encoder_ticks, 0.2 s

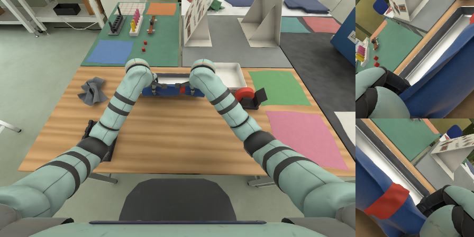R joints 48 14 -28 95 44 -113 80, 565 -68 887, 1 0 -100, 100 -4 1, 17, tips 13 24 105, 18 53 106, 3 53 105. L joints 43 14 -20 97 44 -110 66, 569 105 885, 1 0 -100, -100 4 -1, 18, tips 13 -22 105, 18 -53 106, 3 -52 105. Torso joints 239. Base. Head 0 52. Camera 135 -1 1348, 51 0 -86, 0 -100 0
2589,2202,1733,3129,2549,760,2954,17,13,24,105,18,53,106,3,53,105,2540,2209,1821,3155,2550,797,2801,18,13,-22,105,18,-53,106,3,-52,105,239,0,0,2048,2048,2635

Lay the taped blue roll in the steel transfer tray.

2589,2202,1734,3130,2549,759,2954,13,13,27,104,18,51,105,3,52,105,2541,2209,1821,3156,2551,796,2801,3,13,-25,104,18,-50,105,3,-52,105,239,5,5,2048,2048,2634
